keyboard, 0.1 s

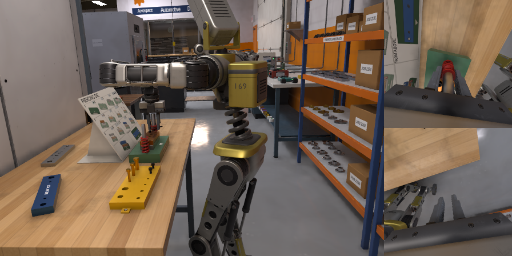R 42 200 1684, 0 100 0, 14 0 99, 18. L -192 335 1327, 0 100 0, 100 0 -7, 30. Base. Camera 1283, -1 25 97, 100 4 0

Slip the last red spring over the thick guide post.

L> z12
